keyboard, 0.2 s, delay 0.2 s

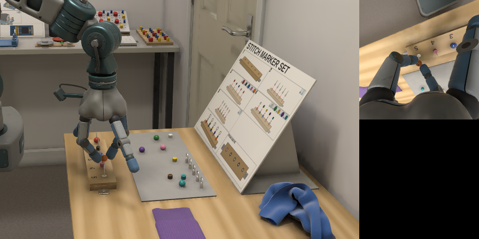R -151 504 1148, 1 100 0, 78 -1 62, 12, tips 0 -16 157, 121 0 141, 0 15 157, -121 0 141. Base. Camera 580, 1 34 94, 100 -4 0

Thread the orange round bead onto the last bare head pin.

> f2 x3
